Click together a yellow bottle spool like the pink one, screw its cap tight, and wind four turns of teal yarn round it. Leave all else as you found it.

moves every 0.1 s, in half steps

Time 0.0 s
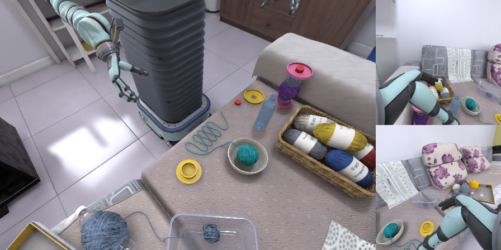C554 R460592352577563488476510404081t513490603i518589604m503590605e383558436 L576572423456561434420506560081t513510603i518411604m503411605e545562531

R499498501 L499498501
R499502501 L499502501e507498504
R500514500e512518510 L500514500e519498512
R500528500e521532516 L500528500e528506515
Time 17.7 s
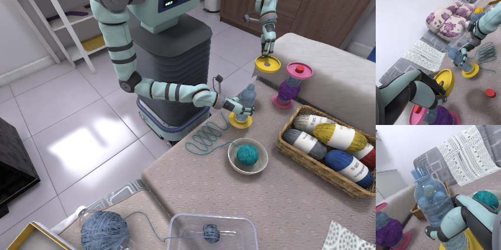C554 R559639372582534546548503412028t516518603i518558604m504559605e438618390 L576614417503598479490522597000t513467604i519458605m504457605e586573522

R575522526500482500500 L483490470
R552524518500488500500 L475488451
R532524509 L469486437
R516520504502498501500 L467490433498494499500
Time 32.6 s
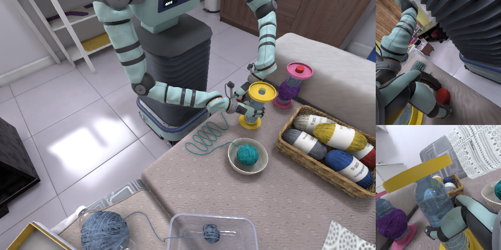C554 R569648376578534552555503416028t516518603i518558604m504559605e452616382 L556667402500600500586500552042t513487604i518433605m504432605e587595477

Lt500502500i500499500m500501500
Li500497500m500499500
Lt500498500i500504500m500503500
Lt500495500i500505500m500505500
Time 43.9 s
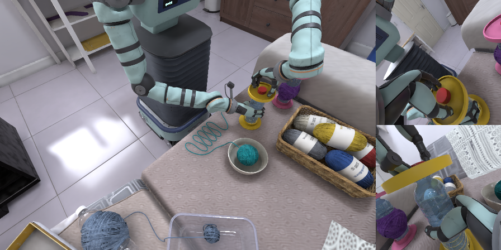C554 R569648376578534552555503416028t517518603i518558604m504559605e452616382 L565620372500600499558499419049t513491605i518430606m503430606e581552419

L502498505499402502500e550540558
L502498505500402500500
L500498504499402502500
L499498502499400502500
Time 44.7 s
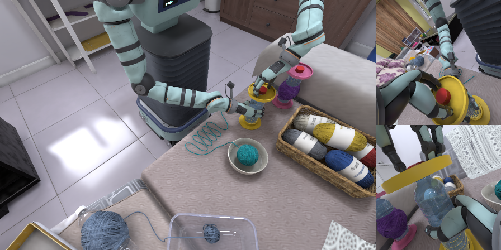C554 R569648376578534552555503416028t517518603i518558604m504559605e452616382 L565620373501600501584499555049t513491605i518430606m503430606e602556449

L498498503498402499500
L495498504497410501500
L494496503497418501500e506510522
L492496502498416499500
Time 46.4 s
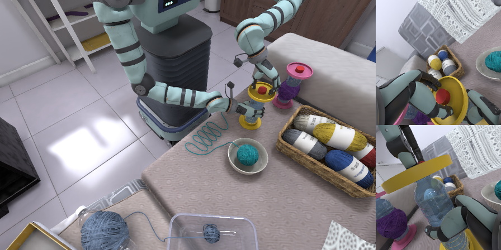C554 R569648376578534552555503416028t517518603i518558604m504559605e452616383 L565620373500600499413501549046t513490605i518431606m503432606e594568440

Lt500494500i500504500m500505500
Lt500495500i500505500m500506500
Lt500496500i500505500m500506500
Lt500496500i500506500m500506500
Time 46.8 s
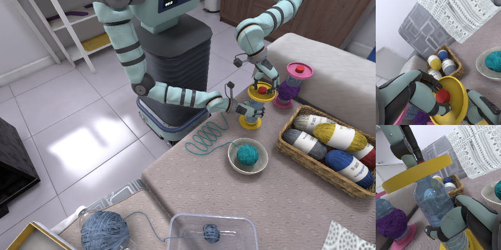C554 R569648376578534552555503416028t517518603i518558604m504559605e452616383 L565620373500600499413501549033t513484605i518437606m503439606e594568440

Lt499496500i500506500m500506500
Lt499496500i500507500m500506500
Lt500495500i500507500m500501500
Lt500500499i500502499m500502499
Lt501489497i499508498m500505498
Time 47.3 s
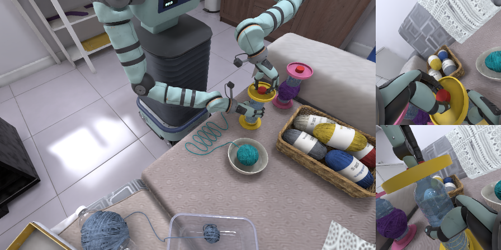C554 R569648376578534552554503416028t517518603i518558604m504559605e452616383 L565620373500600499413501549026t513481605i518442606m503442606e594568440

Lt502480494i499513496m501509497
Li499513496m501508497
Li499513496
Lt501482495
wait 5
L497496501500504500500
L497496501500522500500
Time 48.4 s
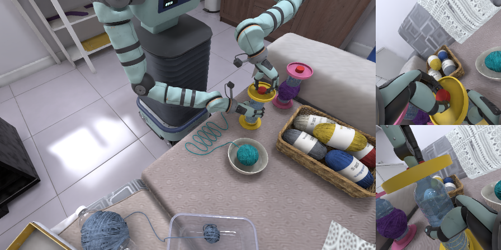C554 R569648376578534552554503416028t517518603i518558604m504559605e452616383 L564620373500600499413501550023t513479604i518443605m504443605e594568440

L499496502500546500500
L501498503500570500500
L499498502500590500500t501479493i500514495m500508497e538470558
L498498503500600500500t501476492i500516495m500509497
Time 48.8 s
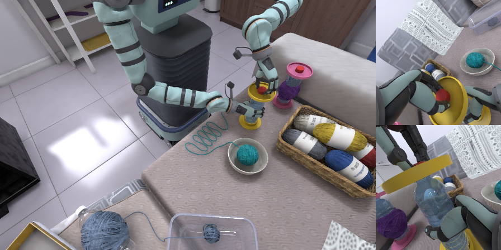C554 R569648376578534552554503416028t517518603i518558604m504559605e452616383 L564620373500600500448500585023t513479604i518444605m504443605e600565450

L500498504500600500500t502474491i499517494m500510497
L501498503501600503500
L499498502501600503500
L501498503499594502500
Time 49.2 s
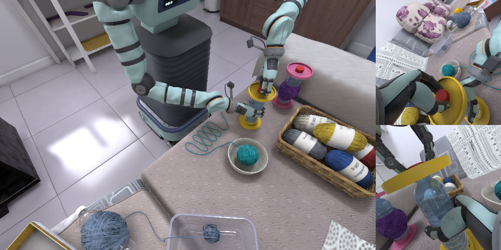C554 R569648376578534552554503416028t517518603i518558604m504559605e452616383 L564620373501600501521499598023t512479604i517444605m503444605e605555456

L503498502500588500500e499472481
L504498500500590500500e490518481
L501498498501596503500
L498498499501600503500
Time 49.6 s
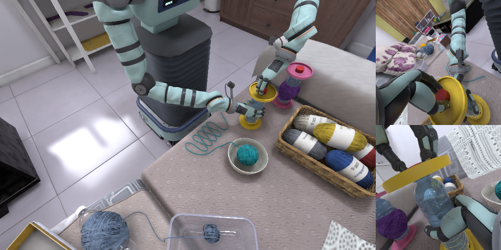C554 R570648376578534552555503416028t517518603i518558605m504559605e452616382 L565620373501600500579499561023t513479604i517444605m503444605e603555452

L497498501502600501500
L497498501500598500500
L498498499500600500500
L500498500501600498500
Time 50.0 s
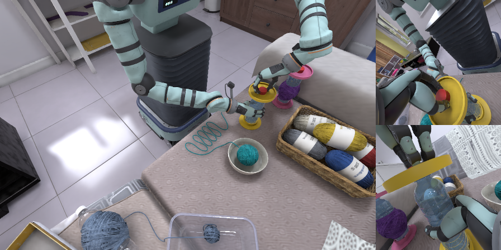C554 R570648376578534552554503416028t517518603i518558605m504559605e452616382 L565620373500600499600500491023t513479604i517444605m503444605e596560438

L497498501501600498500
L497498501502600497500e438488422
L498498499502600497500
L498496499501600498500
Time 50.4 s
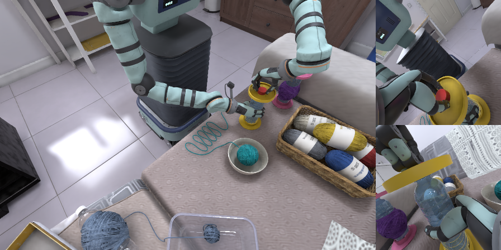C554 R569648376578534552555503416028t517518603i518558605m504559605e452616382 L565620373499600499566500425023t513479604i517444605m503444605e584558423

L498496499499600497500
L497498501499600497500e463492468
Rt501516497 L497498501499600497500
L497498501499600497500t501474490e485490487
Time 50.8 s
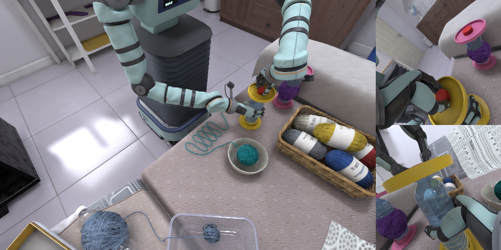C554 R569648376578534552555503416028t517518603i518558605m504559605e452616382 L565620372499600499497499400023t513479604i517444605m503444605e578556417

L498498499499600497500e495486493
L499498502501600498500
L499498502501600498500e518514517
L497498501499584497500t497475491i500518494
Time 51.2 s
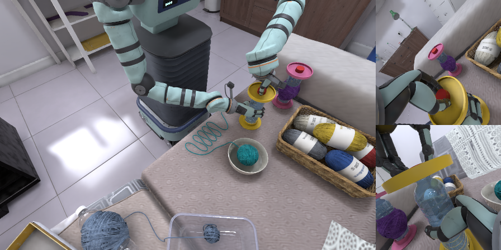C554 R569648376578534552554503416028t517518603i518558605m504559605e452616383 L565621372499600500430499429021t518478604i517443605m502444605e580555418

L497496501499562497500
L499496502500536500500t492476491i500519494
L499496502500514500500
hold
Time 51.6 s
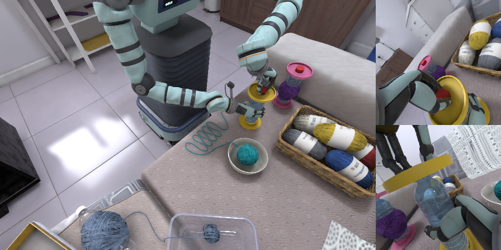C554 R570648376578534552554503416028t517518603i518558605m504559605e452616383 L565621372500600500412500453021t520477604i517443605m502445605e582558421

Lt489476491
hold
hold
Lt495486496i500512497m501505498
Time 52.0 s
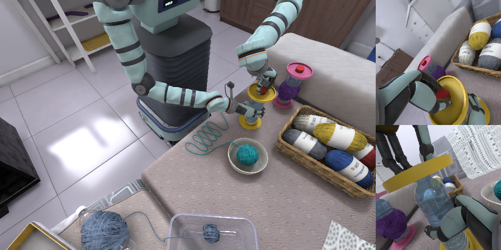C554 R569648376579534552554503416028t517518603i518558605m504559605e452616383 L565621372500600500412500452021t518478604i517443605m502445605e582558421

Lt499497500i500502500m500501500
Lt501500500i500499500m500499500
Lt500501500i500499500m500498500
Lt499502500i500498500m500498500
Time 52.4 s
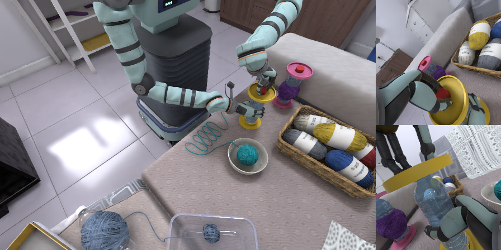C554 R569648376578534552554503416028t517518603i518558605m504559605e452616383 L565620372500600500412500453025t520479604i517440606m502443605e582558421

Lt499502500i500498500m500497500
Lt497507500i500493500m501491500
Lt496512500i500489499m501485499
Lt495512500
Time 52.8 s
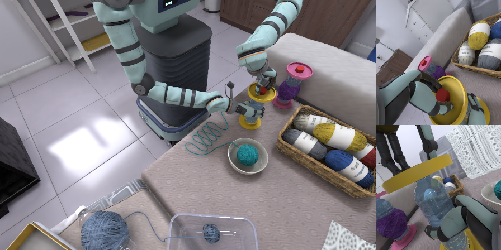C554 R569648376578534552554503416028t517518603i518558604m504559605e452616383 L565620372500600500412500453042t517487605i517432606m502433605e582558421

Lt496508500m501492500
L499498502t497504500m501498500
Li501499500
hold
Lt499500500
hold
Rt500516497
L499494502
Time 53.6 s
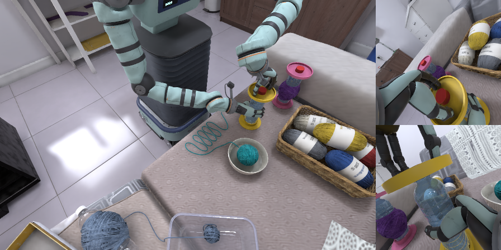C554 R569648376578534552554503416028t517518603i518558604m504559605e452616383 L565621372500600500412500453052t513493605i518428605m503428605e582558421

L499484502500496500500
L499474502500486500500
L500468500500472500500
L500470500502452501500e484450475
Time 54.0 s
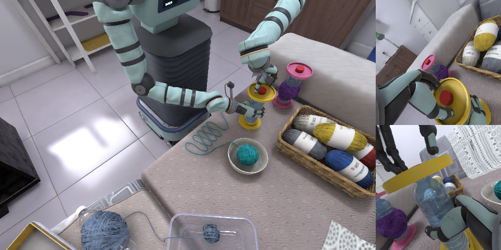C554 R569648376578534552554503416028t516518603i518558604m504559605e452616383 L565616372500600500418500443052t513493605i518428605m503428605e582552419

L499478502502428501500e476452473
L499486502500412500500
L500488500500406500500
L500490500500404500500
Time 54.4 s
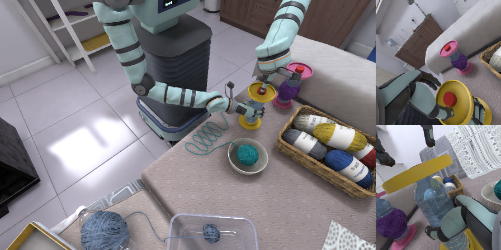C554 R569648376578534552554503416028t516518603i518558604m504559605e452616383 L564613372500600500466500406052t513493605i518428605m503428605e577544414

L500490500500402500500
L499490502500404500500e515514513
L499492502500404500500e531530527
L499496502499404502500e541536537
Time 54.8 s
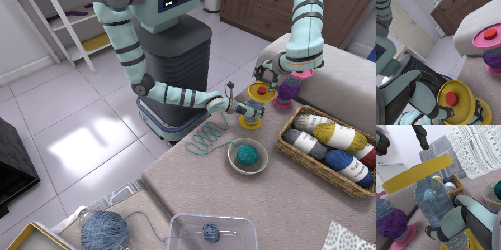C554 R569648376578534552554503416028t516518603i518558604m504559605e452616383 L564612372501600500540500408052t513493605i518428605m503428605e581546417

L499496502499404502500e547538547
L499494502500404500500e550542558
L499494502500402500500
L497496501497410501500
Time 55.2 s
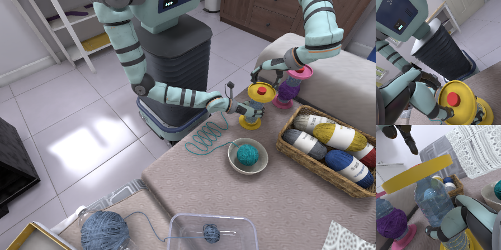C554 R569648376578534552554503416028t516518603i518558604m504559605e452616383 L564611372501600501592500460052t513493605i518428605m503428605e592552429

L497496501497430501500
L499496502499454502500
L499498502499478502500
Rt502516497m499495498
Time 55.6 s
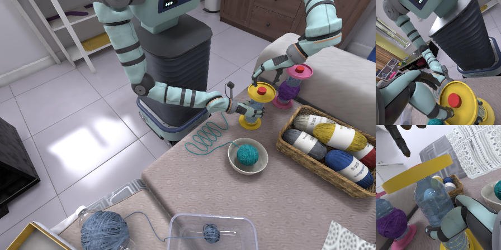C554 R569648376578534552554503416028t516518603i518558605m504559605e452616383 L564611371500600500600500497052t513493605i518428605m503428605e597553438

hold
hold
hold
Lt500503500i499496501m500508498
Lt500509501i497490501m500522488
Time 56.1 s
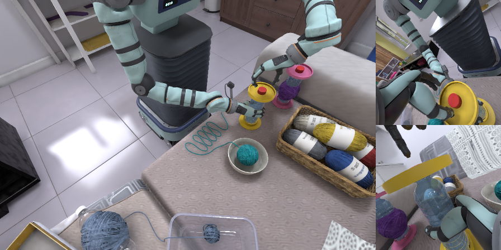C554 R569648376578534552555503416028t516518603i518558605m503559605e452616383 L564611372499600500600501497053t513494605i518426606m504432604e598553438

Lt500514499i496485499m501531472
Lt500514498i496487498m502527463
Lt500510498i497492498m502515470
hold
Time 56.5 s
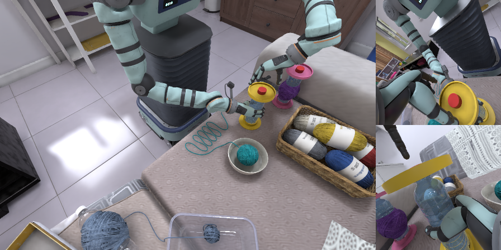C554 R569648376578534552555503416028t516518603i518558605m503559605e452616383 L564611372499600500600501496060t513510603i513411604m505463567e598553438

Lm500501493
hold
Rt501510499i500493499m500497499 Lt500492501i500504501
R499496502t500502500i500499500m500499500 Lt500489497i500509500
Rt500499500i500501500m500501500 L499496502500494500500t500488495i500511497
